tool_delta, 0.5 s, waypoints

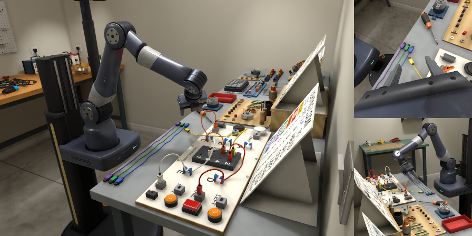R 36 391 1055, -7 74 67, 97 -10 21, 66. Base. Camera 511, -2 37 93, 100 6 0

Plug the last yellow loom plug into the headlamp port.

R490489559497525519500 B500500500
